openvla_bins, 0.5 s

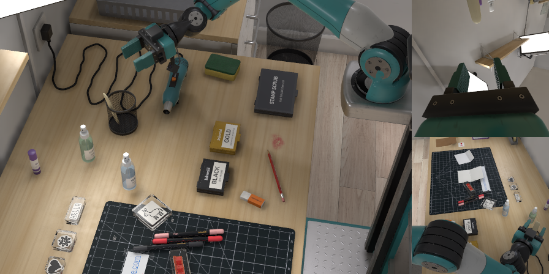R -187 -204 1766, -81 54 -25, 58 63 -53, 50. Camera 2189, 1 -66 -75

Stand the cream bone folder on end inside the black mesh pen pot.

done
